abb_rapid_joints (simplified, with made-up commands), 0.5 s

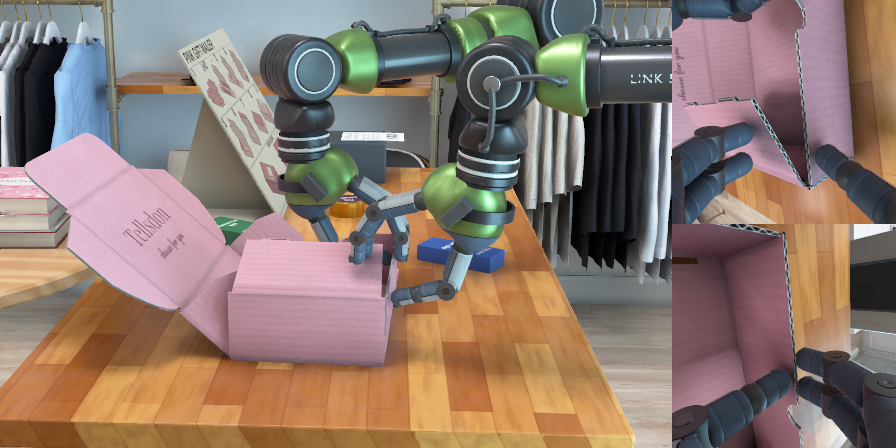R joints -30 9 78 1 -89 -147, 365 2 73, -67 4 -74, -74 5 67, 3, tips 0 -4 140, 12 17 148, -12 16 149. L joints -16 -30 116 1 -80 -4, 366 129 94, 68 -25 -69, -65 23 -72, 43, tips 0 30 145, 12 -30 147, -12 -29 147. Torso joints 755. Base. Camera 370 1125 422, 4 -96 -27, -100 -5 0
T_ROB_R: MoveAbsJ [-29.5,9.3,78.2,1.2,-89.2,-147.0], v10, fine, tool0;
T_ROB_R: g_MoveTo 3.1;
T_ROB_R: Set_thumb [0.0,-4.0,139.7];
T_ROB_R: Set_index [11.5,16.5,147.8];
T_ROB_R: Set_middle [-11.5,15.8,148.8];
T_ROB_L: MoveAbsJ [-16.2,-29.6,116.2,0.8,-80.2,-3.7], v10, fine, tool0;
T_ROB_L: g_MoveTo 42.7;
T_ROB_L: Set_thumb [0.0,30.5,145.3];
T_ROB_L: Set_index [11.5,-29.6,147.1];
T_ROB_L: Set_middle [-11.5,-29.1,146.7];
Set_torso [755.0];
Set_base [0.0,0.0,0.0];

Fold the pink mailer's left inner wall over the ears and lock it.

T_ROB_R: MoveAbsJ [-18.2,8.1,89.0,-6.1,-96.5,-131.9], v200, fine, tool0;
T_ROB_R: g_MoveTo 35.4;
T_ROB_R: Set_thumb [0.0,-26.0,144.9];
T_ROB_R: Set_index [11.5,26.5,146.4];
T_ROB_R: Set_middle [-11.5,26.9,146.4];
T_ROB_L: MoveAbsJ [-16.2,-29.4,116.0,0.7,-80.4,-3.9], v10, fine, tool0;
T_ROB_L: g_MoveTo 41.4;
T_ROB_L: Set_thumb [0.0,30.9,145.3];
T_ROB_L: Set_index [11.5,-26.7,146.1];
T_ROB_L: Set_middle [-11.5,-29.5,147.0];
